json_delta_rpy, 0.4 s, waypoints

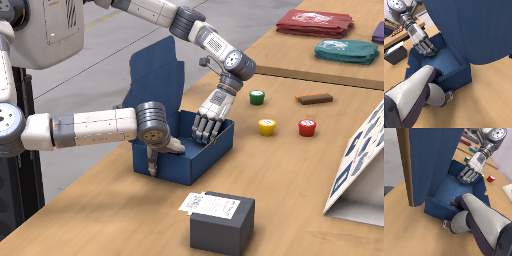R 493 -170 822, -24 3 -97, 12 99 0, 23, tips 15 37 124, 21 74 125, 4 77 125, -12 78 121, -28 77 109. L 518 76 821, -24 4 -97, 12 99 1, 15, tips 16 -40 122, 21 -69 125, 4 -70 124, -12 -71 121, -27 -75 109. Base. Camera 1137 -1439 1571, -36 84 -41, 92 39 0

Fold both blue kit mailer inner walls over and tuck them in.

{"right": {"position": {"x": -0.7, "y": -5.6, "z": 1.3}, "rotation": {"roll": 3.5, "pitch": -0.7, "yaw": 0.0}, "grip": 0.00, "thumb": {"thumb_x": 5.0, "thumb_y": 33.4, "thumb_z": -17.5}, "index": {"index_x": -0.7, "index_y": -19.3, "index_z": -4.8}, "middle": {"middle_x": 0.2, "middle_y": -9.5, "middle_z": -2.4}, "ring": {"ring_x": 0.0, "ring_y": -7.1, "ring_z": -0.4}, "little": {"little_x": 0.0, "little_y": -3.7, "little_z": 0.0}}, "left": {"position": {"x": 1.0, "y": 5.7, "z": 0.5}, "rotation": {"roll": -3.8, "pitch": 0.2, "yaw": 0.5}, "grip": 0.00, "thumb": {"thumb_x": 3.0, "thumb_y": -27.0, "thumb_z": -13.0}, "index": {"index_x": -0.1, "index_y": 16.5, "index_z": -5.1}, "middle": {"middle_x": 1.0, "middle_y": 9.0, "middle_z": -3.0}, "ring": {"ring_x": 0.0, "ring_y": 5.0, "ring_z": -1.0}, "little": {"little_x": 0.0, "little_y": 2.6, "little_z": 0.0}}, "base": {"forward": 0.0, "left": -0.1, "turn_left": 0.0}}
